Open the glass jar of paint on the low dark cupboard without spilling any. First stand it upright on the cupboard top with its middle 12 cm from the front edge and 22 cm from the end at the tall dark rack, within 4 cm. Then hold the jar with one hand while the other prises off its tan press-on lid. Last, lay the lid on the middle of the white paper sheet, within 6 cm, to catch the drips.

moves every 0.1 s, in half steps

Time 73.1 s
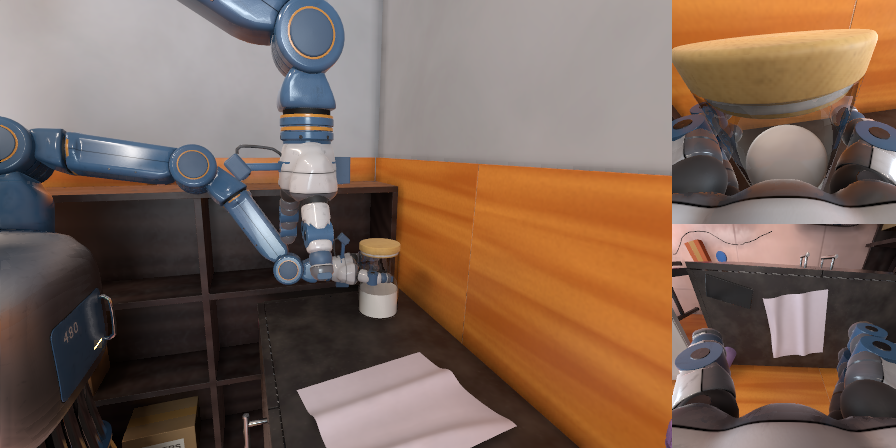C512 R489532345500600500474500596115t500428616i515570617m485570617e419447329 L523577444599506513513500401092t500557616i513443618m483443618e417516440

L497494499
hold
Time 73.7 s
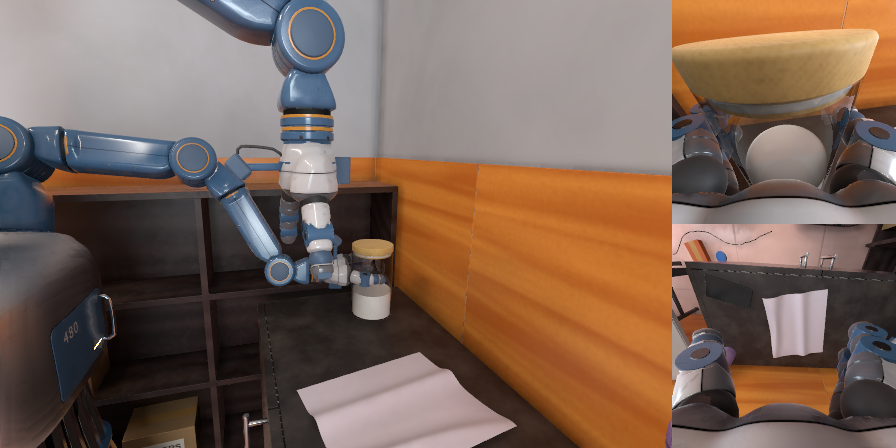C512 R489532345500600500474500596115t500428616i515570617m485570617e419447329 L517577441599506513513500401092t500557616i514443618m483443618e417513440

R496508539 L414494457
R496514566502500495500 L405494452i504520500m504520500
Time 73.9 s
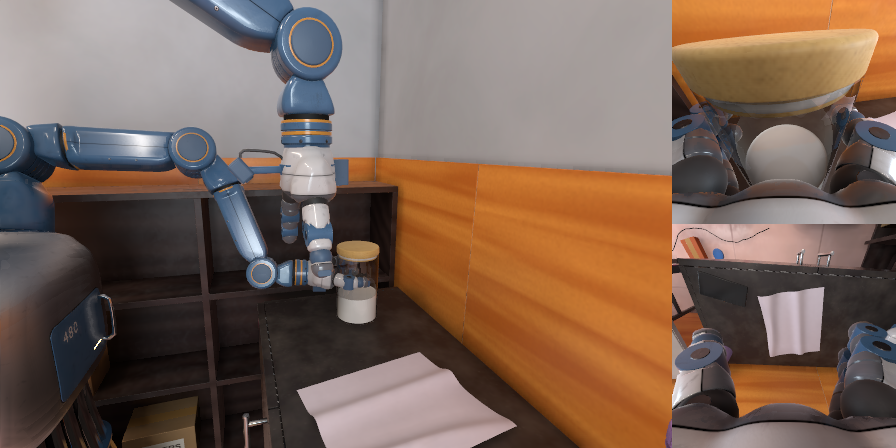C512 R489533351501600500474500596115t500428616i515570617m485570617e419448331 L506577437599506513513500401092t500558616i514443618m483443618e417507441

R495520585502500492500 L405496452
R493522593502500492500 L413502455e502482492
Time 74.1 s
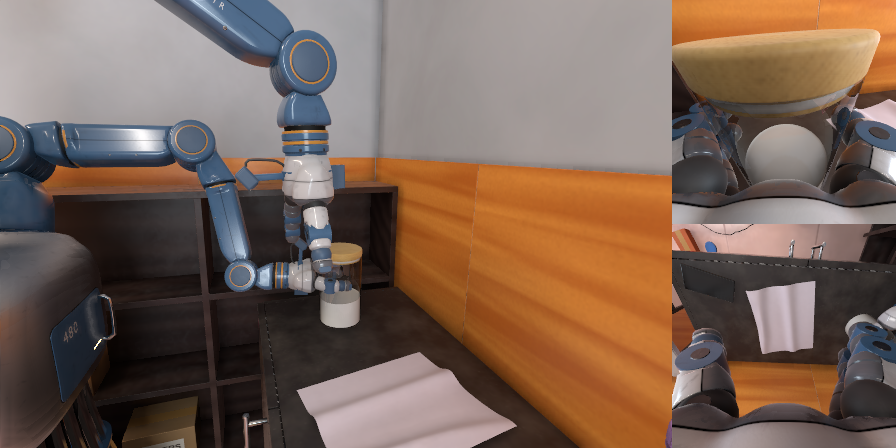C512 R488536361504600501474500596115t500428616i515570617m485570617e420448335 L496577432599506513513500401092t500558616i514443618m484443618e417503442

R493520593502500492500 L426508461
R494520592502500492500 L454522475
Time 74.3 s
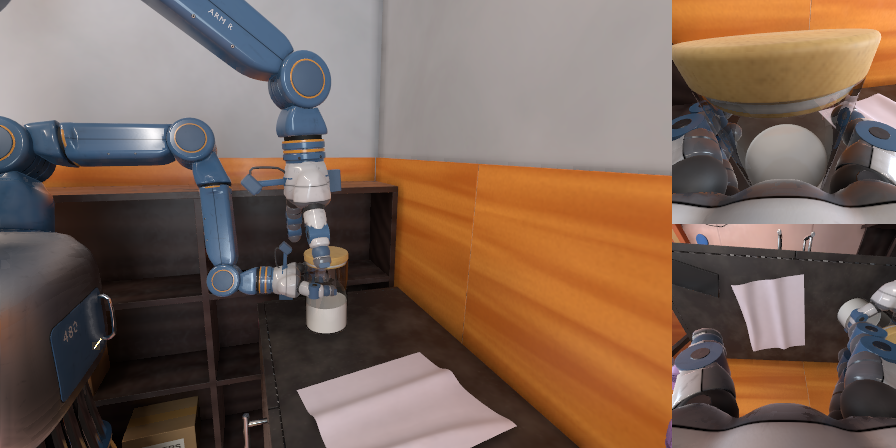C512 R488538371507600502474500596115t500428616i515570617m485570617e420449340 L489579428599506513513500401092t500558616i515443618m484443618e417503441

R495522594502500492500 L481534490
R495522594504500491500 L495528498
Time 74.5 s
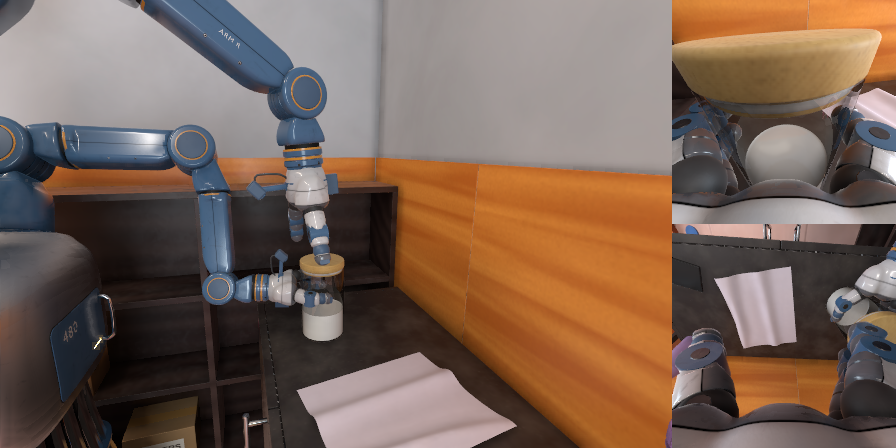C512 R488541381510599502474500596115t500428616i515570617m485570617e421451346 L488583427599506513513500401092t500558616i515443618m484443618e417506440

R494520592504500491500 L497518499t500482500i502515501m502515501
R493520591502500492500 Lt500494501i501505501m501505501
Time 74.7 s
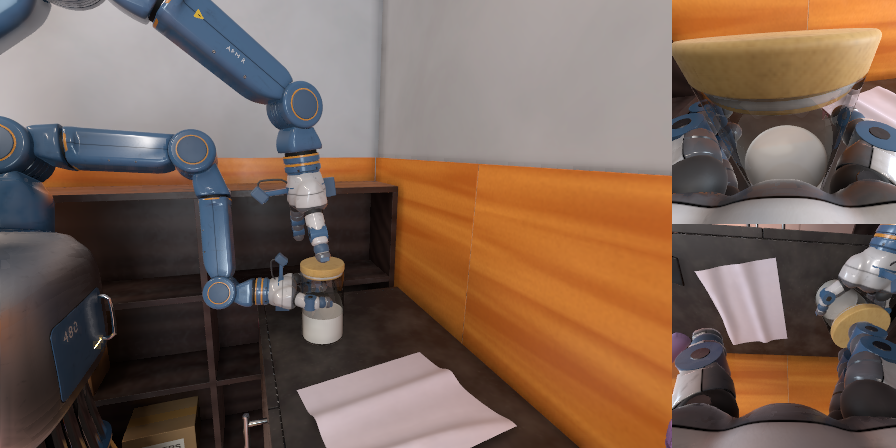C512 R487543391513599504474500597115t500428616i515570617m485570617e421453351 L488584427599505513513500401092t500558616i515443618m485443618e417508440

R494522592502498492500 L497502499t500501500i499500500m499500500
R497522593502498492500 L497504499t500501500i499499500m499499500
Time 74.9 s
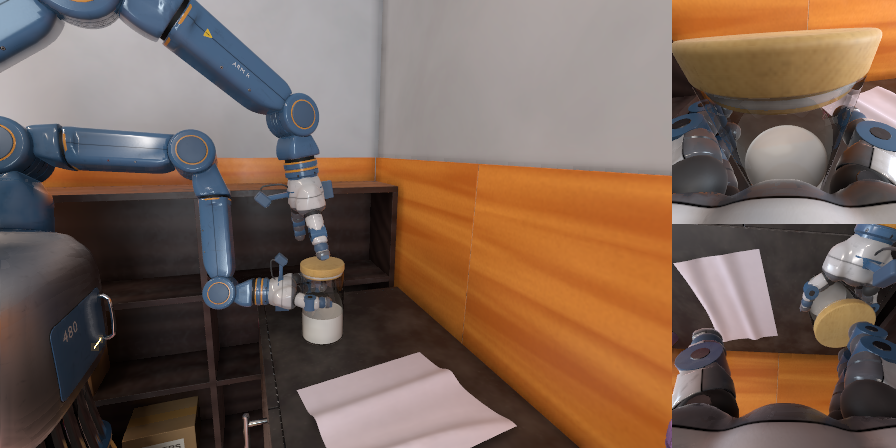C512 R487546402516599504473500596115t500428616i515570617m485570617e421456358 L488584427599505513513500401095t500560616i515442618m485442617e417509440

R497520593502500492500 Lt500501500i499498500m499498500
R495522594502500492500 Lt500502500i500498500m500498500
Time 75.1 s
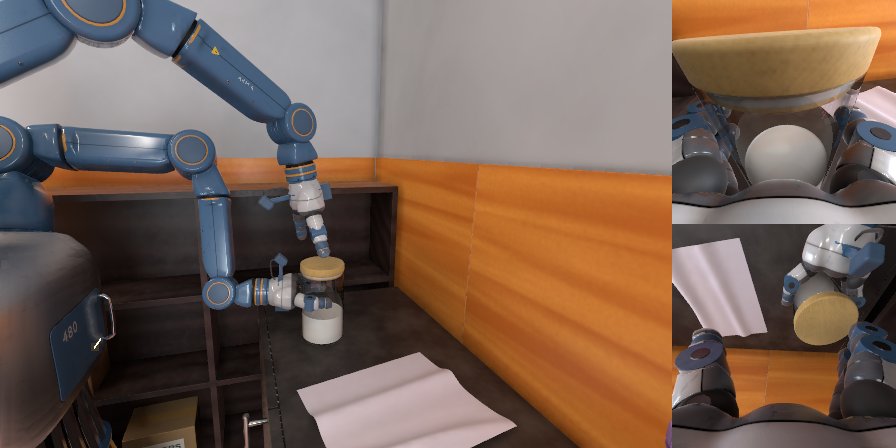C512 R486548412519598505473500596115t500428616i515570617m485570617e421460364 L488584427599505513513500401097t500560616i515441617m485440617e417509440

R495522590502500492500 Lt500506500i500494500m500495500
R497516573502500492500e488534552 Lt500508500i500492500m500492500
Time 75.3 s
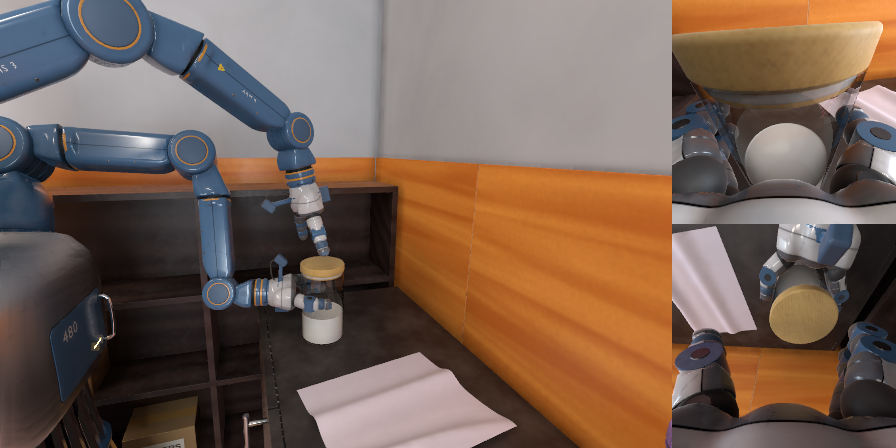C512 R486550421521598506473500596115t500428616i515570617m485570617e421465371 L488585427599505513513500401102t500563616i515438618m485438618e417509440

R497510552 Li500494500m500494500
R497504527503500496500
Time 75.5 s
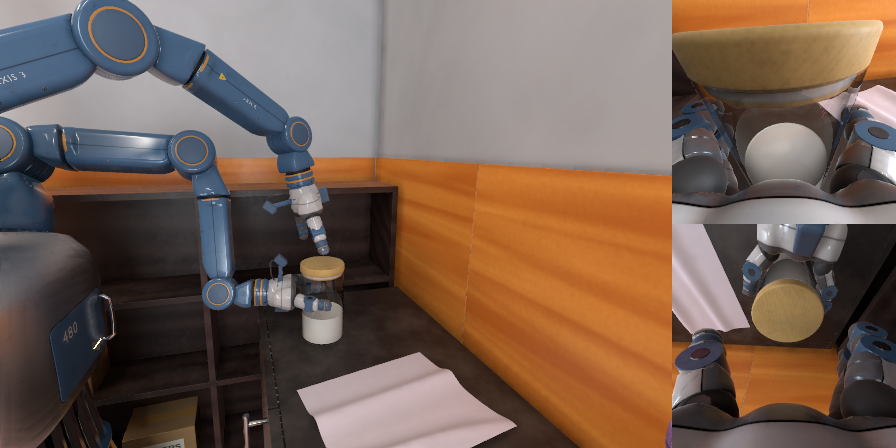C512 R486551426523597506473500596115t500428616i515570617m485570617e420468376 L488585427599505513513500401111t500568616i515433617m485433617e417509440

R499502507 Lt500501500
hold
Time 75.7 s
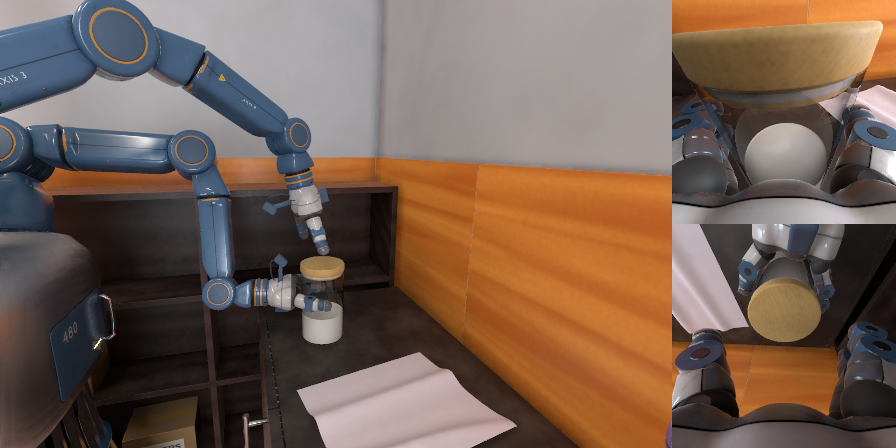C512 R486552426523597507473500596115t500428616i515570617m485570617e419468376 L488585427599505513513500401112t500568616i515433617m485433617e417509440

hold
R503512501 L498504501t500497500i500503500m500503500
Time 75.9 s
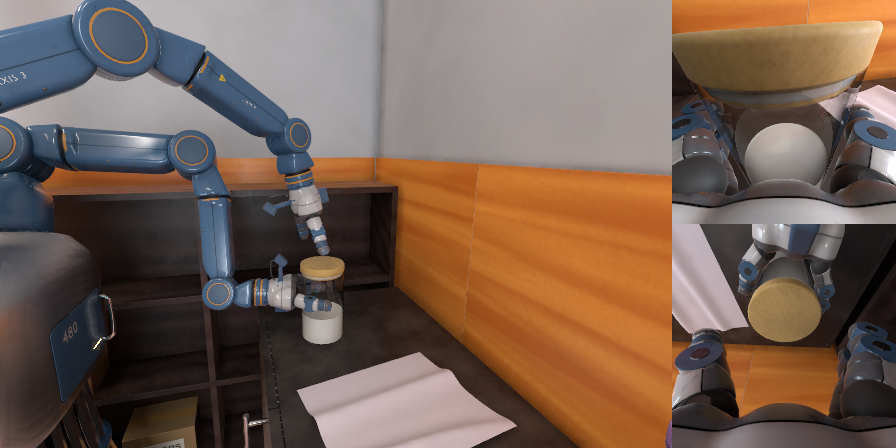C512 R486552427524597507473500596115t500428616i515570617m485570617e419468376 L488585427599505513513500401112t500568616i515433617m485433617e417509440

R506526503t500501500i500497500m500497500 L498508501t500495500i500505500m500505500
R509544504t500505500i500495500m500495500 L497514499499500503500t500495500
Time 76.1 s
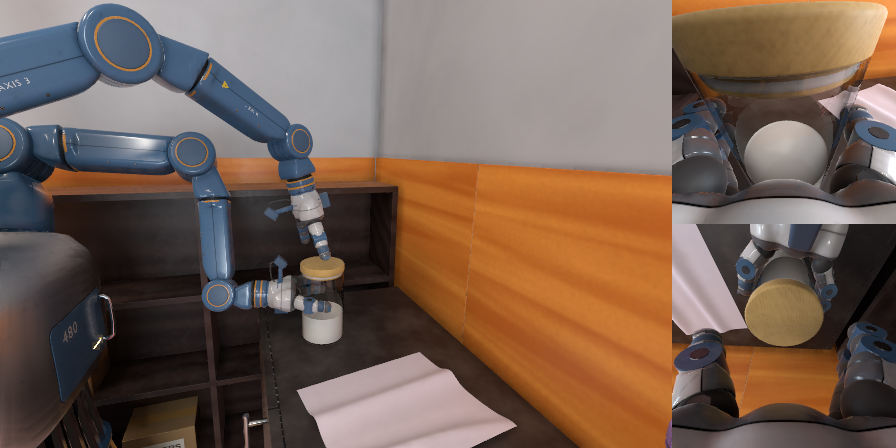C512 R487556427523597507473500596115t500429616i515569618m485569618e420471377 L488586427599506513513500401106t500565616i515437618m485437618e417510440

R512552505 L497518499t500495500i500504500m500504500
R511546503t500504500i500496500m500496500 L496522500499500503500t500495500i500504500m500504500
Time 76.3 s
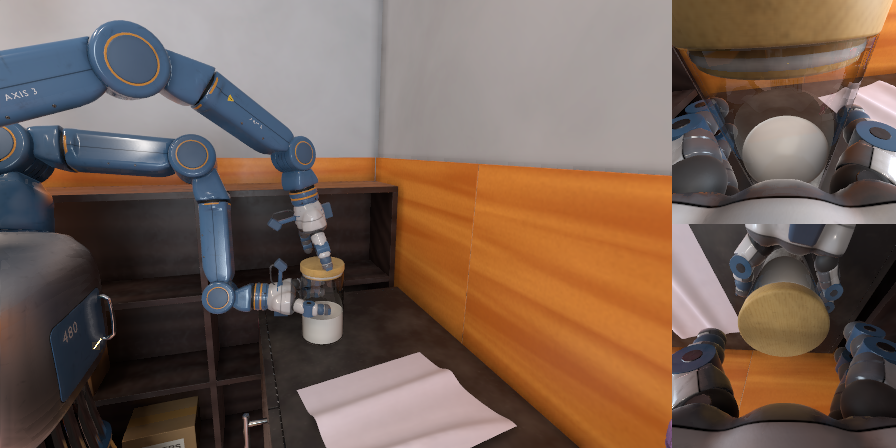C512 R488562427523597506473500596111t500433616i515566618m485566618e422475378 L488588427599507513513500401101t500562616i515439618m485439618e417511440

R508534502t500504500i500496500m500496500 L496522500500500504500t500495500i500504500m500504500
R505524502t500504500i500496500m500496500 L496516500t500496500i500504500m500504500
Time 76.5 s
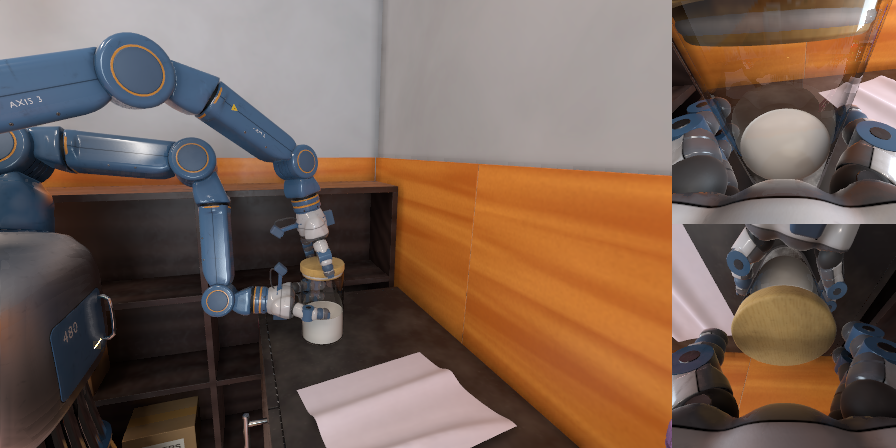C512 R489565428523597507473500596106t500435616i515563618m485563618e423478379 L487591427599508513513500401096t500560616i515441618m485441617e417513440

R503516501t500504500i500496500m500496500 L498510501t500501500i500504500m500502500
Rt500504499i500496499m500496499 L498508501t500496501m500503501
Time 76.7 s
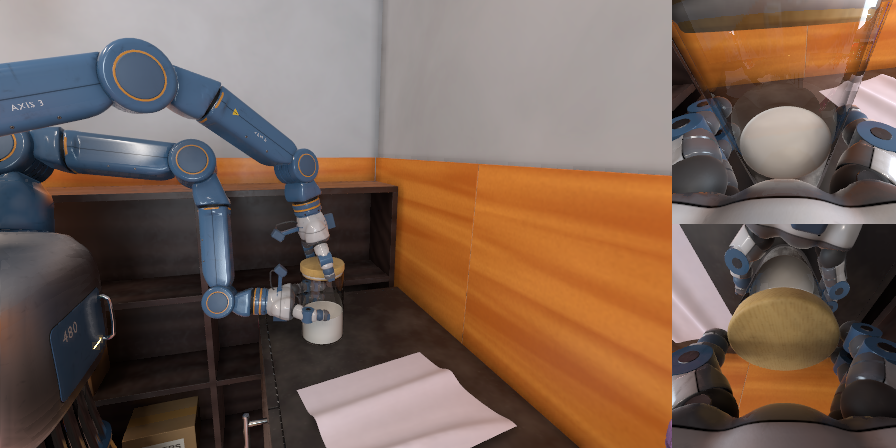C512 R489567428523597507473500596102t500437616i515561618m485561618e424480379 L487592427599508513513500401096t500561616i516442617m485441617e417514440

R500502500t500504500i500496500m500496500 Lt500486501i500509501m499510501
Rt500499500i500496500m500496500 Lt500476500i499516501m499517501
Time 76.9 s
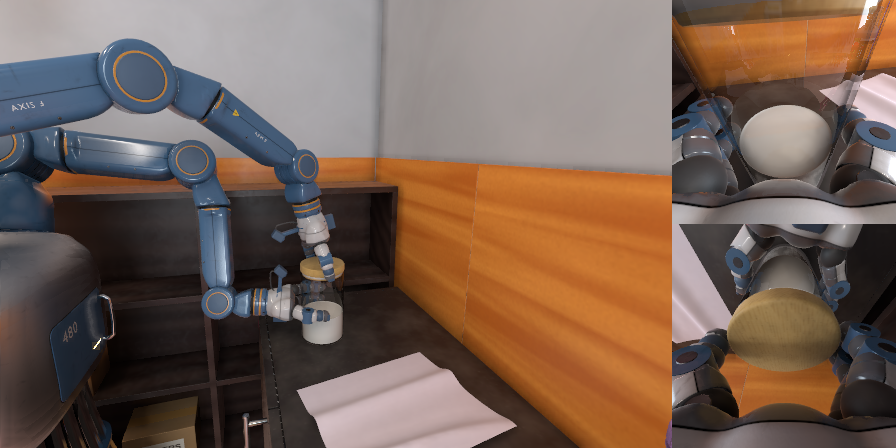C512 R489567428524597507473500596098t500439616i515559618m485559618e424480379 L487592427599508513513500401093t500559616i516443617m485442618e417514440

Ri500495500m500495500 Lt500475500i499518501m499519501
Lt500475499i499519500m499520500
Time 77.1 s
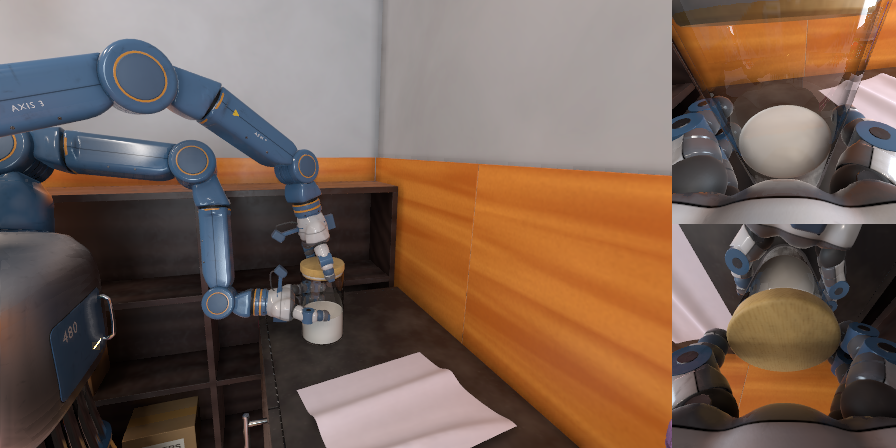C512 R489567428524597507473500596098t500437616i515557618m485557618e424480379 L487592427599508513513500401092t500558616i516443618m485443618e417514440

Ri500501500m500496500 Li499520500
Rt500505501i500497500m500498500
Rt500515502i500490501m500491501
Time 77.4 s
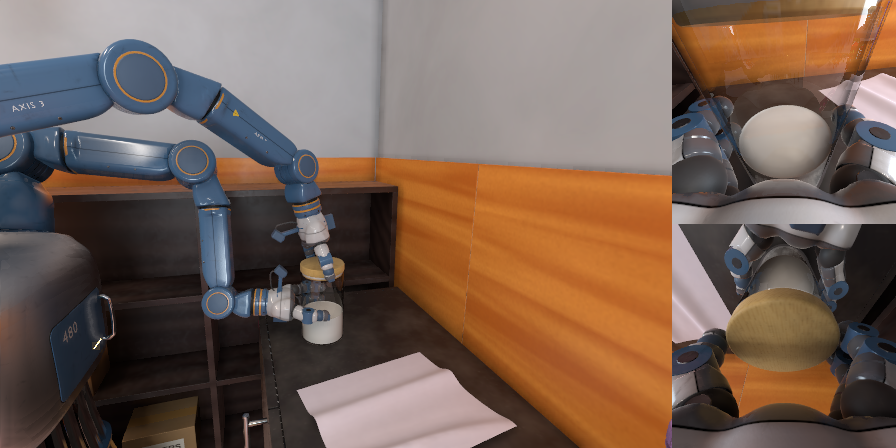C512 R489567428524597507473500596097t500437616i515557618m485556617e424480379 L487592427599508512513500401092t500558616i516443618m485443618e417514440

R501496497504500503500t500524501i500482500m500484500
R501492497509500504500t500524501i500481500m500481500
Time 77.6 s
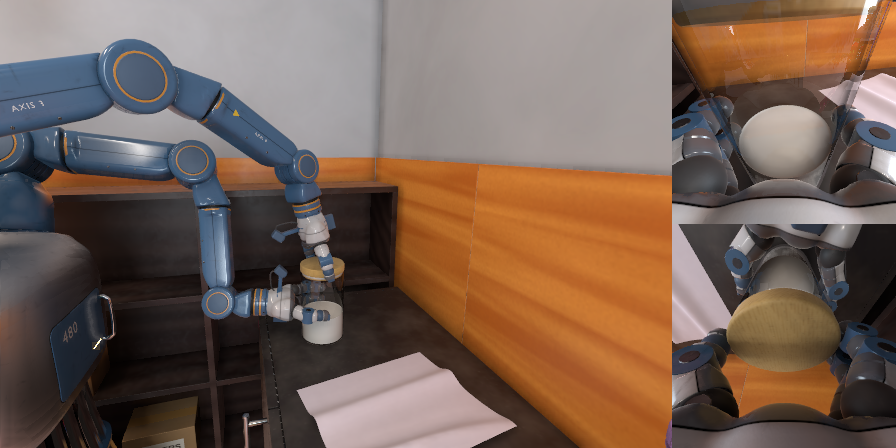C512 R489567428523597508473499596092t500441617i516556618m484555618e424480378 L487592427599508512512500401092t500558616i516443617m485443618e417514440

R499488498513500502500t500523499i500479499m500479499
R499488498513500502500
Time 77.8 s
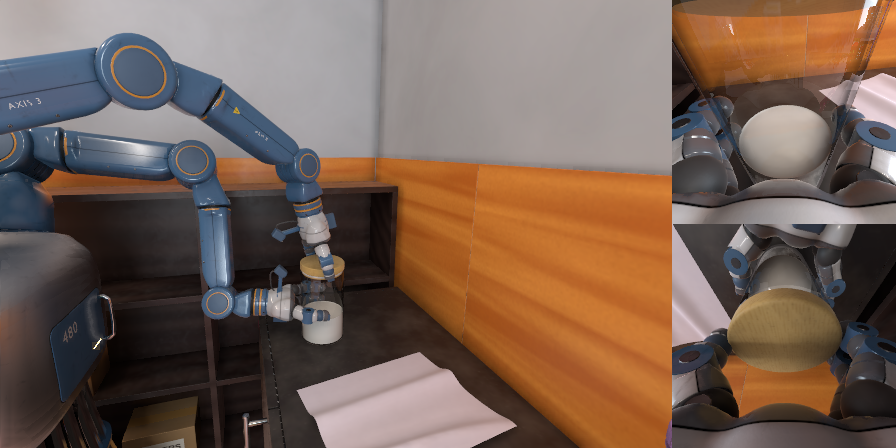C512 R489566427522597512473494596091t500442617i516556617m484555617e425478376 L487592427599508512513500401092t500558616i516443617m485443618e417514440

R499482498511500503500t500522500
R501476497t500521500i499478499m501478499
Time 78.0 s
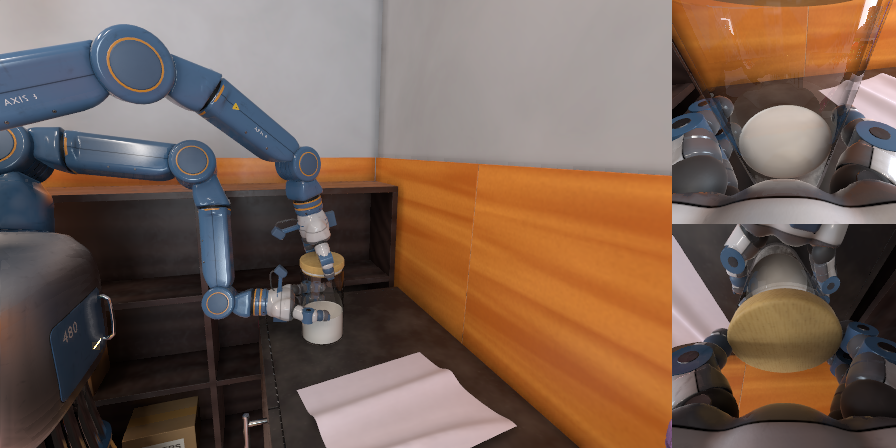C512 R489564427521596516473490596091t500443616i516556617m484555617e426476374 L487592427599508512513500401092t500558616i516443617m485443618e417514440

R500468500500500500500
R499468503496500500500
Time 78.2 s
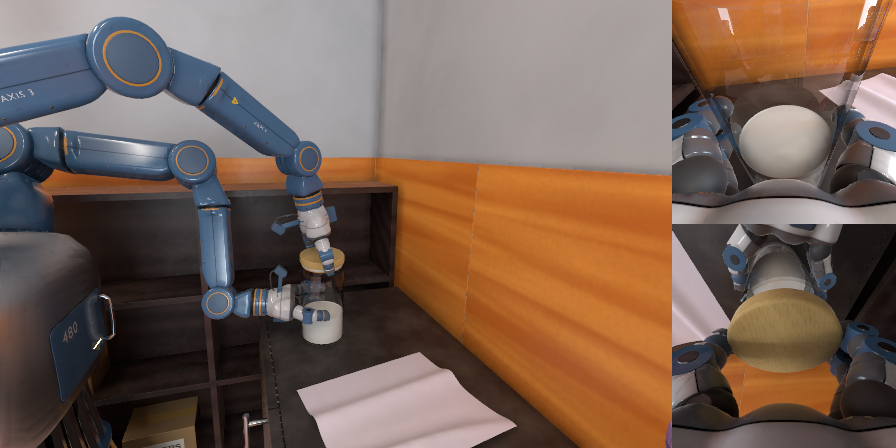C512 R489561427521596516473490596091t500443616i516556617m484555617e425475373 L487592427599508512513500401092t500558616i516443617m485443618e417514440

R499478503
hold
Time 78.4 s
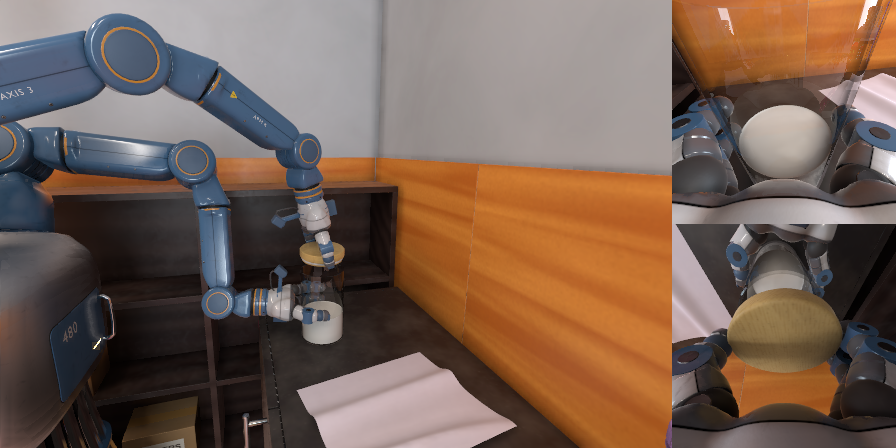C512 R489558427520597515474491596091t500443616i516556617m484555617e425474373 L487592427599508512513500401092t500558616i516443617m485443618e417514440

R500498500499500498500 Li498519500
hold
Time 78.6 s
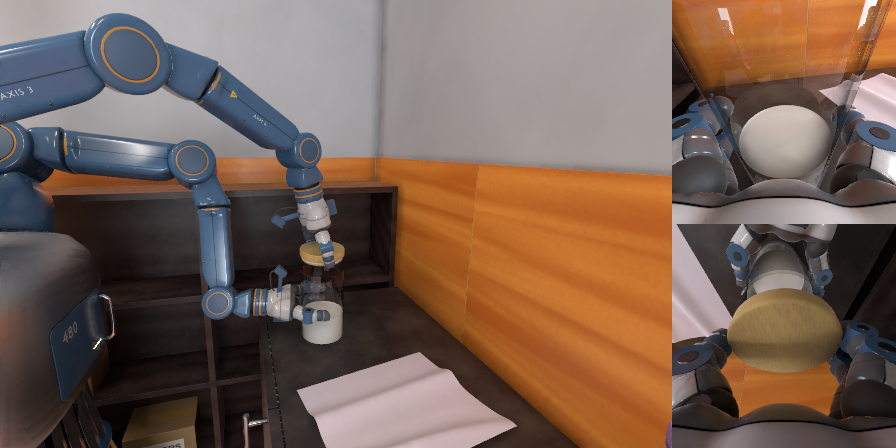C512 R490558427521597515474491596091t500443616i516556617m484555617e424474374 L487592427599508512513500401092t500558616i516443617m485443618e417514440

hold
R511498478
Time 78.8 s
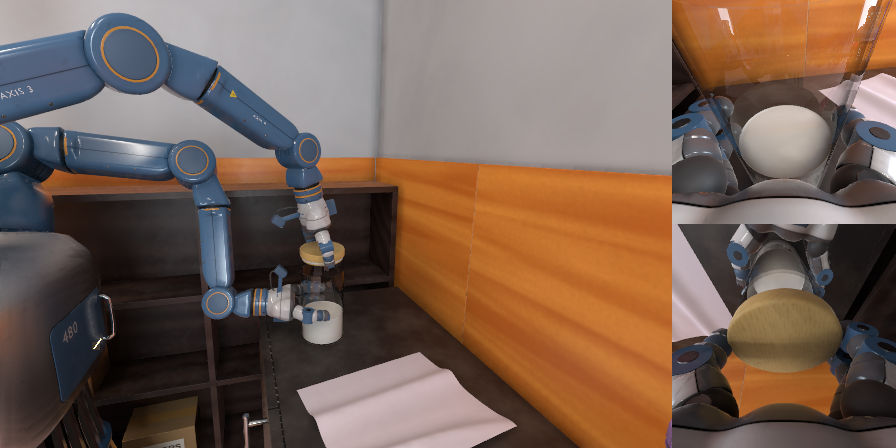C512 R490558427521597514474491596091t500443616i516556617m484555617e424474374 L487592427599508512513500401092t500558616i516443617m485443618e417514440

R523498455497500499500 Lt500481500i498514501m500515501
R539498430495500498500 L496500500t500494501i499505501m500505501
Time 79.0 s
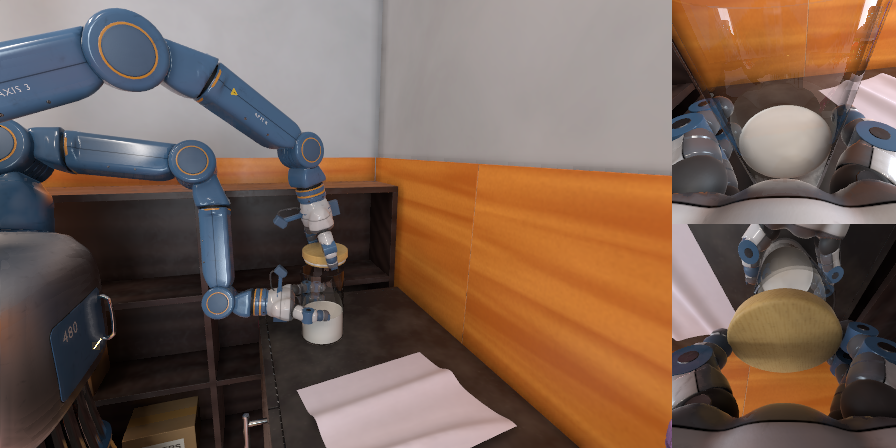C512 R492558423521597514474492596091t500443616i516556617m484555617e426473371 L487592427599508513513500401092t500558616i516443617m485443618e417514440

R549498415492500498500 Lt500501500i500499500m500499500
R552500404492500498500 L496500500t500501500i500499500m500499500
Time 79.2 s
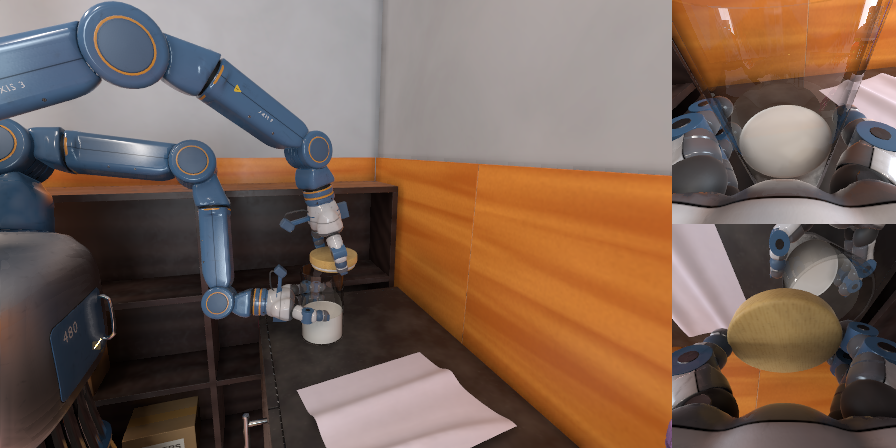C512 R497558414522597511473495596091t500443616i516556617m484555617e428473367 L487592427599508513513500401094t500559616i516442618m485442618e417514440

R552508404492500498500 Lt500501500i500498500m500498500
R550526410495500498500 L497500499t500502500i500498500m500498500
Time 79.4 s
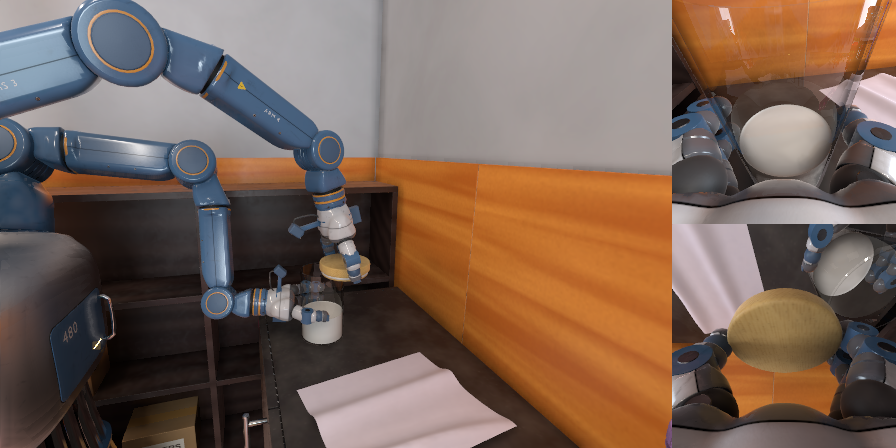C512 R503559403523597508473498596091t500443616i516556617m484555617e431474362 L487592427599509513513500401096t500560616i516441617m485441618e417514440

R545546417497500499500 L496500500t500506500i500494500m500494500
R540564425i498478499 L487496498t500512500i500489500m500492501
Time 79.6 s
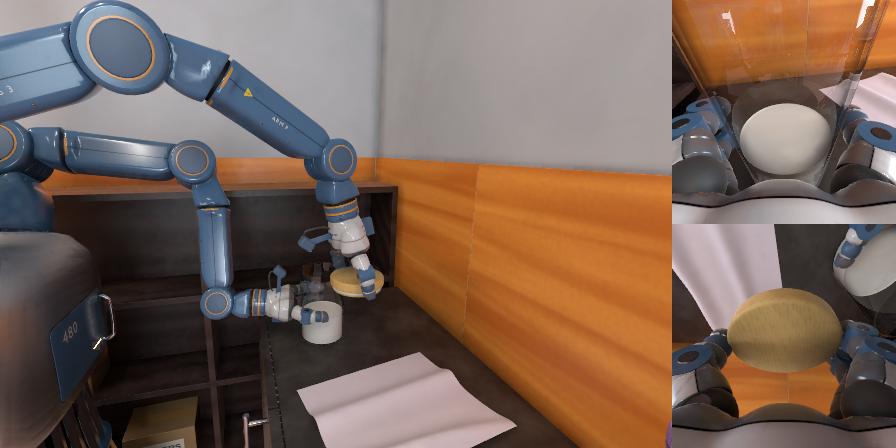C512 R508564394523597507473499596091t500443616i516556617m484555617e434477358 L486592427599509513513500401100t500562616i516440618m485439618e417514440

R537574431 L475490496t500509500i499492500
R535580435 L459484493t500505500i499495500m500494500
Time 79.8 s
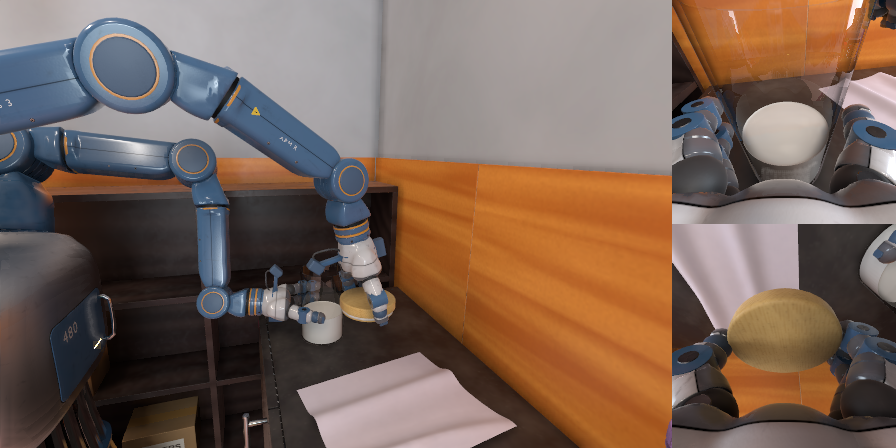C512 R513572386523597507473499596091t500443616i516556617m484555617e437483354 L484591427599509513513500401114t500570616i516432618m485433618e417513440

R536580437 L449478494501500502500t500502500i499498500
R536580437499500498500 L446468494499500510500i500498500m500498499
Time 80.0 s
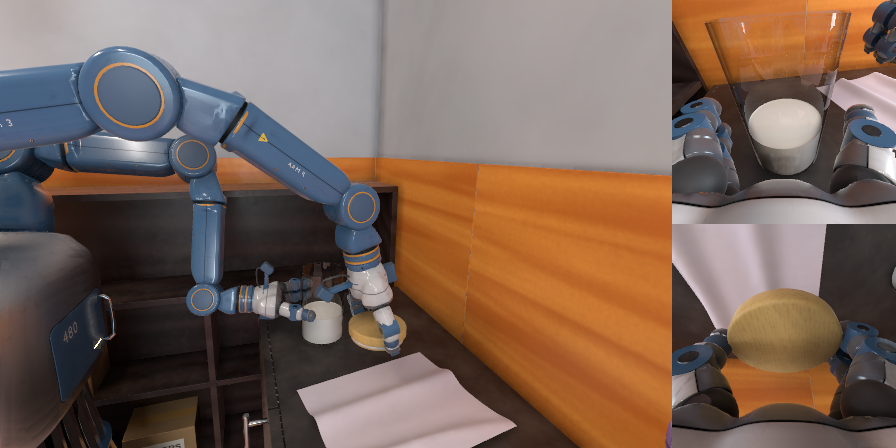C512 R517581379523597507473500596091t500443616i516556617m484555617e440491351 L478589426599509513513500401114t500571616i515431618m485430618e417510442

R533580440 L449458494497500520500e494426510
R523574455 L455448493497500527500e489400509
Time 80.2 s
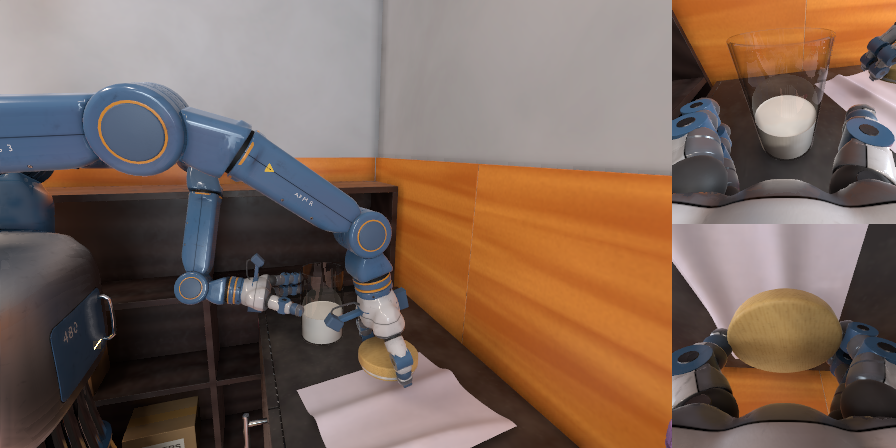C512 R520590373523597506473500596091t500443616i516556617m484555617e442501348 L472585426598517513513500401114t500572616i515429617m485430618e416502443

R514566472 L460444495495500532500e480390509
R508554489 L468450495495500528500
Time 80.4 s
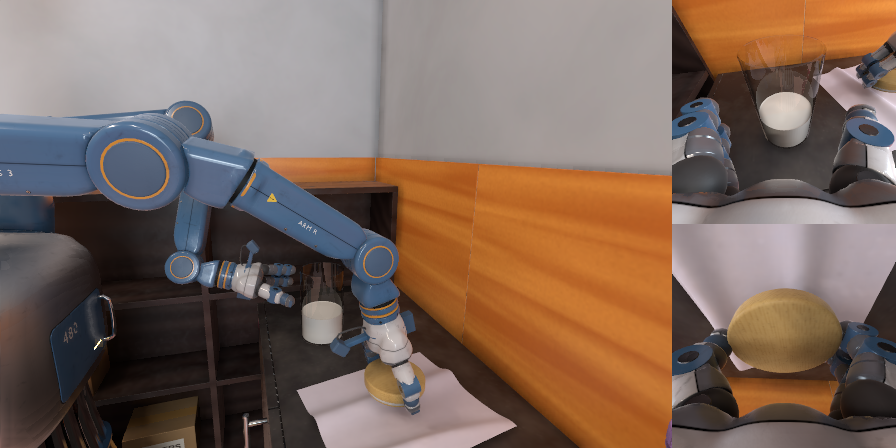C512 R522597369523597506473500596091t500443616i516556617m484555617e443510347 L468579425595528512513500401114t500572616i515429617m485430617e414490444

R501548497 L475466496497500520500
R500532500i498478499m502479499 L486482496500500512500
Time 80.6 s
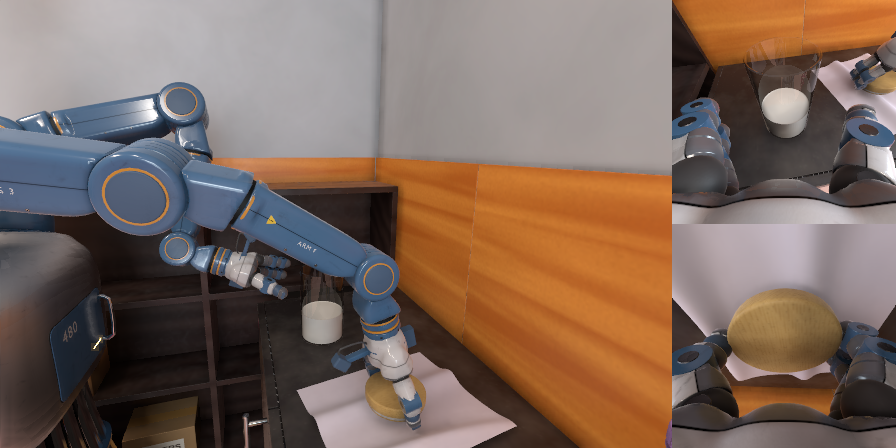C512 R522603369523597506473500596091t500443616i516556617m484555617e442516347 L465575425593536512513500401114t500572616i515429617m485430617e412483445

R500518500t500516501i498484500m502484500
R498506501t500505501i499494501m501494501
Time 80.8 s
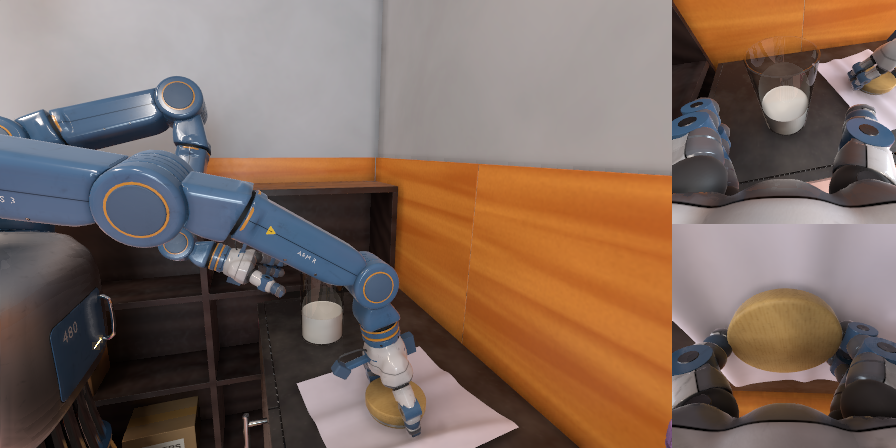C512 R522605369523597506473500596091t500443616i516556617m484555617e442519347 L465574424592538512513500401114t500572616i515429617m485430617e411481445

Rt500499500i500501500m500501500
Rt500499500
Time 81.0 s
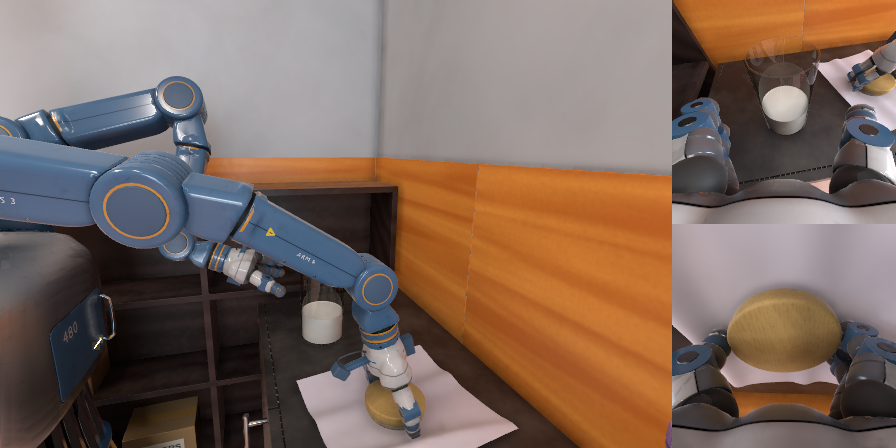C512 R522605369523597506473500596093t500441616i516557618m484556618e442519347 L465574424592538512513500401114t500572616i515429617m485430617e411481445

R497498499t500499500i500502500m500502500
Rt500498500i500502500m500502500
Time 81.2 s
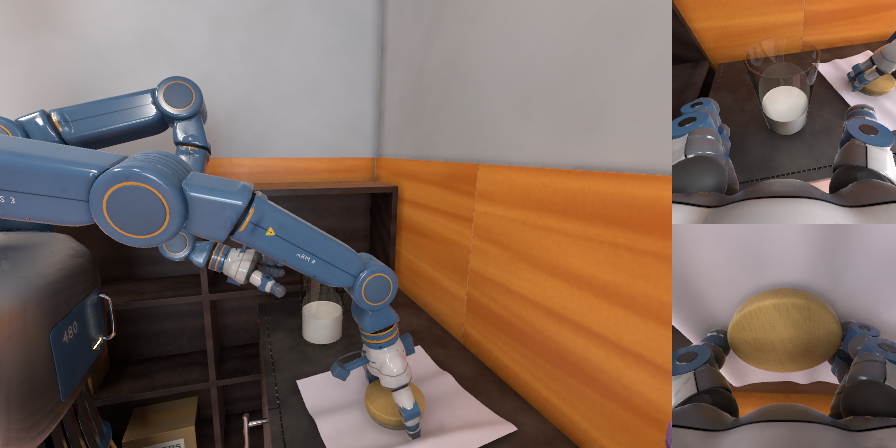C512 R522605369524597506473500596095t500440616i516558617m484557617e442518347 L465574424592538512513500401114t500572616i515429617m485430617e411481445

Rt500495500i500506500m500506500
Rt500488500i500512500m501513500
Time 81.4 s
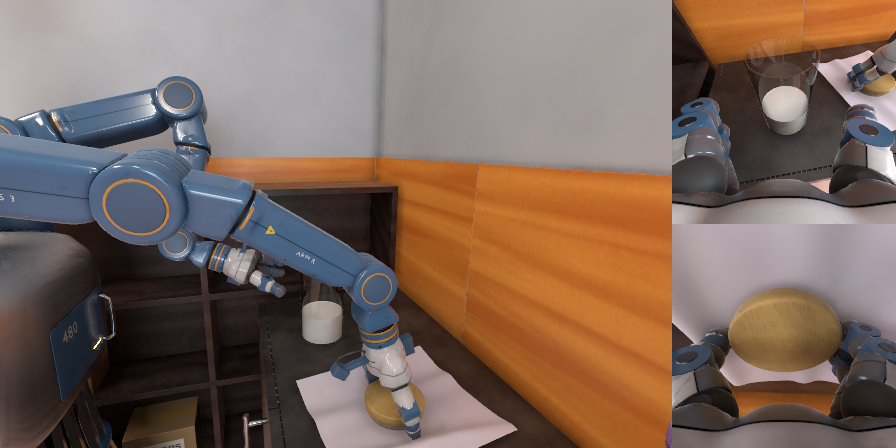C512 R522605369524597506473500596099t500438616i516560617m484559617e442518347 L465574424592538512513500401114t500572616i515429617m485430617e411481445

hold
R500496500m501507500
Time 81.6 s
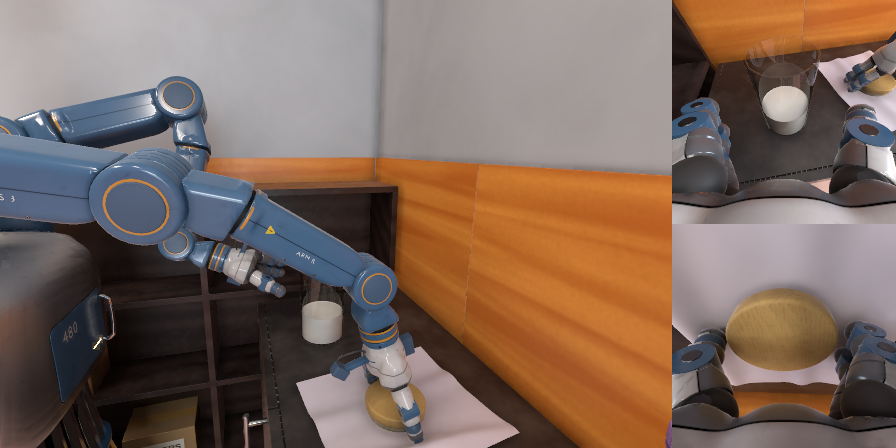C512 R522605369524597506473500596115t500431616i516568618m485569618e442518347 L465574424592538512513500401114t500572616i515429617m485430617e411481445

R500484500m500502500
R497466499
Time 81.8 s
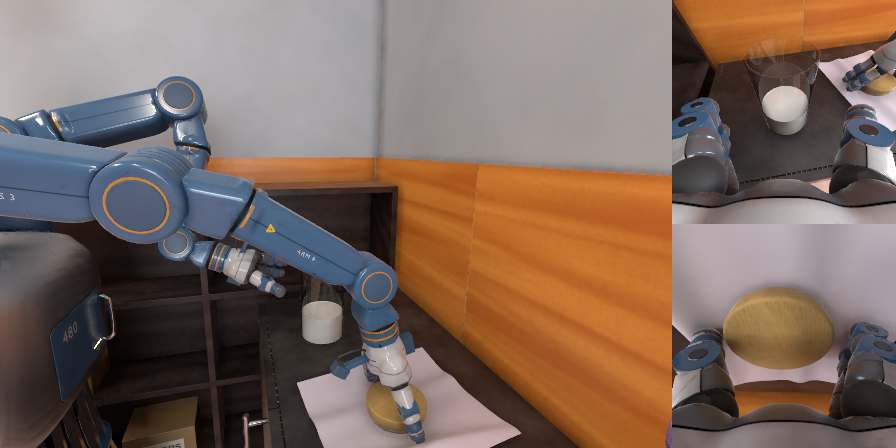C512 R522604369524597506473500596115t500428616i516571617m485571617e442516347 L465574424592538512513500401114t500572616i515429617m485430617e411481445

R490440499
R484418495 L498498501
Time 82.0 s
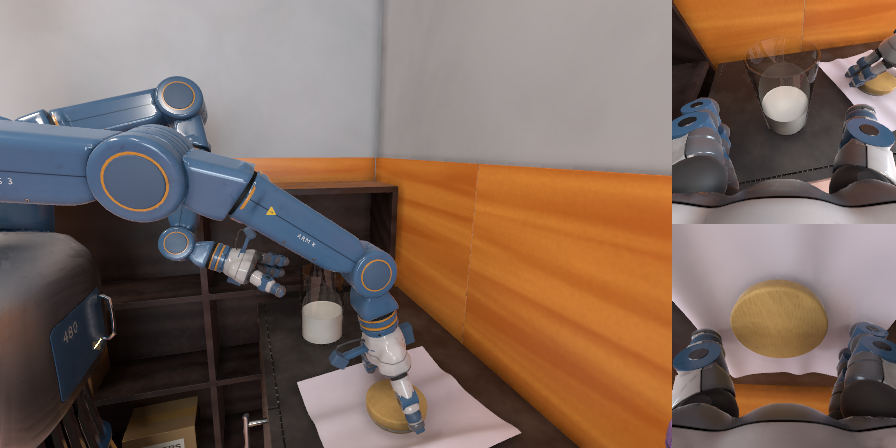C512 R521598369524597506473500596115t500428615i516571617m485571617e443508346 L465574424592538512513500401114t500572616i515429617m485430617e411481445

R477404492
R476408493e485396494
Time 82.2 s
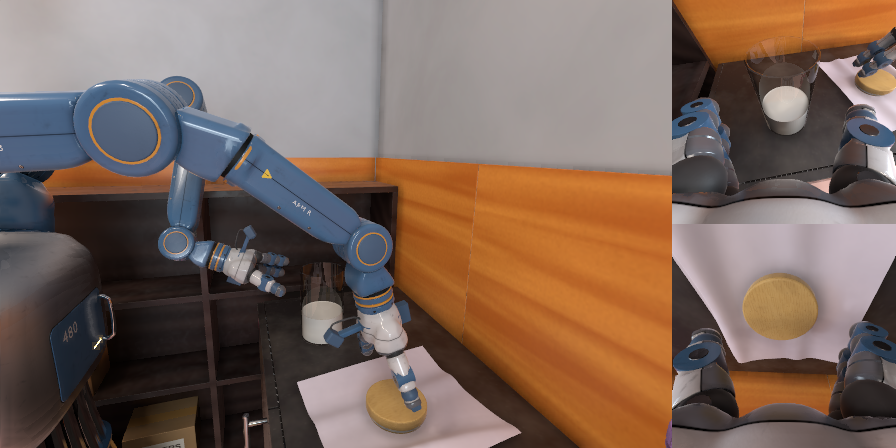C512 R519588368524597506473500596115t500428615i516571617m485571618e442495344 L465574425592537512513500401114t500572616i515429617m485430617e411481445

R481426495
R486450496
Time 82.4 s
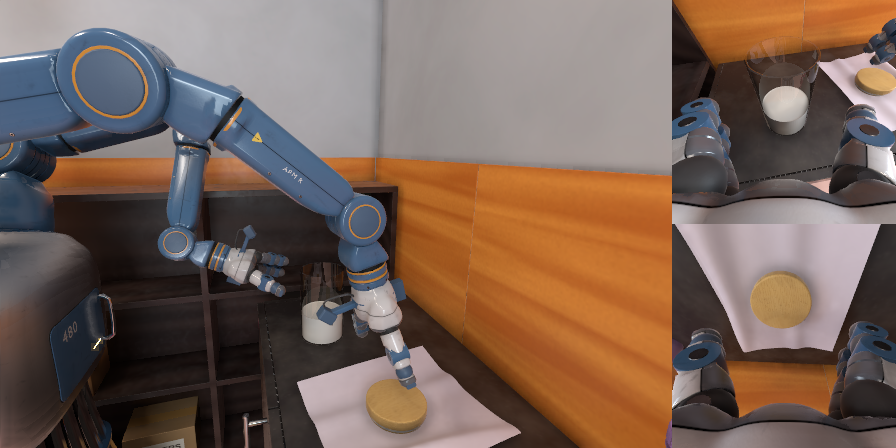C512 R517579368524597507473500596115t500428615i516571617m485571618e441486344 L465574425592537512513500401114t500572616i515429617m485430617e411481445

R494476497
hold
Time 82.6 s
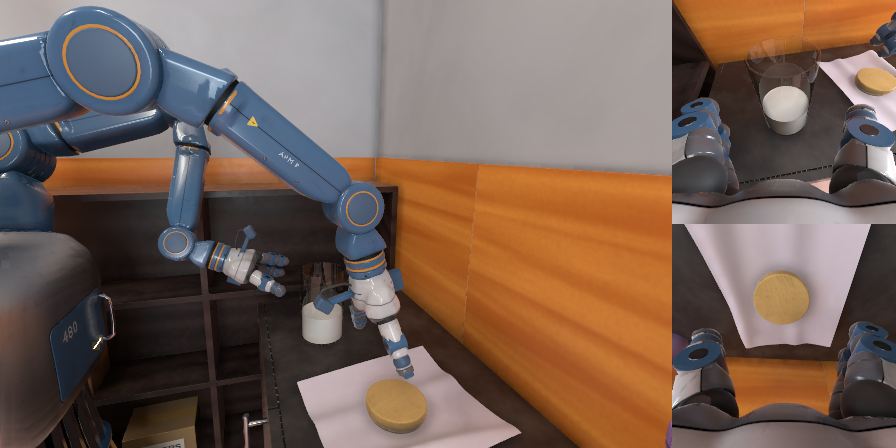C512 R516576367524597506473500596115t500428615i516571617m485571618e440483344 L465574425592537512513500401114t500572616i515429617m485430617e411481445

hold
hold
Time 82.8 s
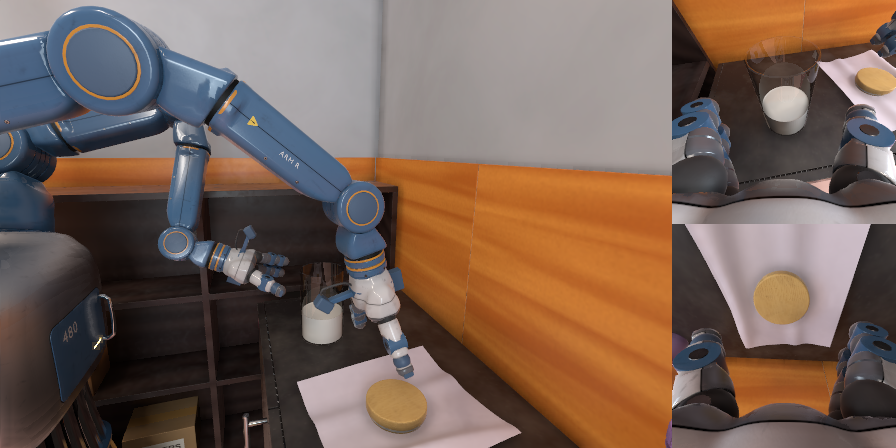C512 R516576367524597506473500596115t500428615i516571617m485571618e440483344 L465574425592538512513500401114t500572616i515429617m485430617e411481445

hold
hold
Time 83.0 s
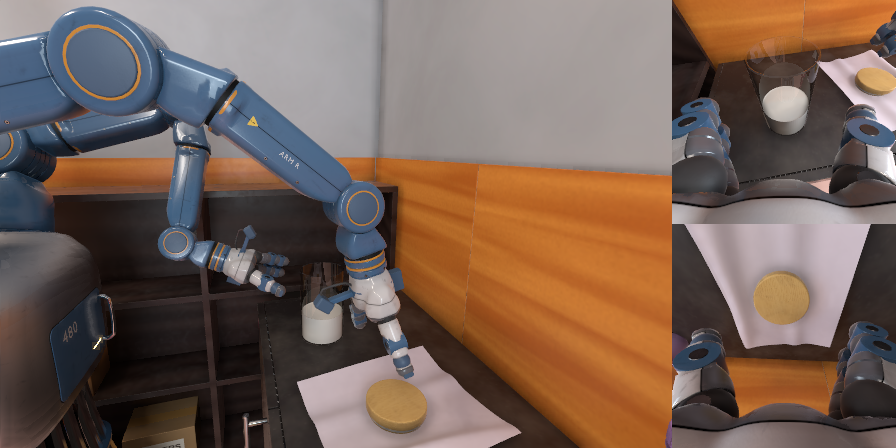C512 R516576367524597506473500596115t500428615i516571617m485571618e440483344 L465574425592538512513500401114t500572616i515429617m485430617e411481445

hold
hold
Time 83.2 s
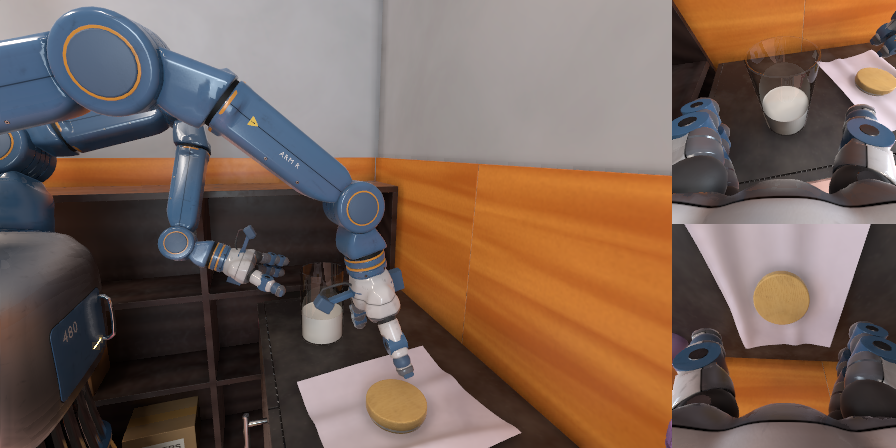C512 R516576367524597506473500596115t500428615i516571617m485571618e440483344 L465574425592538512513500401114t500572616i515429617m485430617e411481445

hold
hold
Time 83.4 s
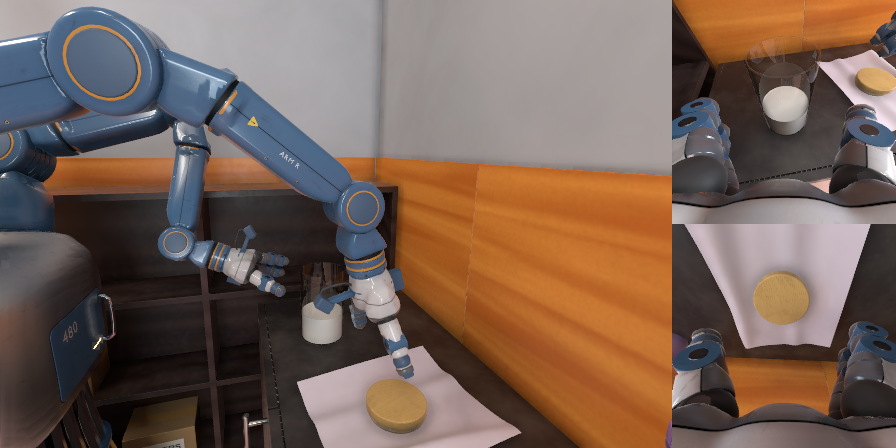C512 R516576367524597506473500596115t500428615i516571617m485571618e440483344 L465574425592538512513500401114t500572616i515429617m485430617e411481445

done
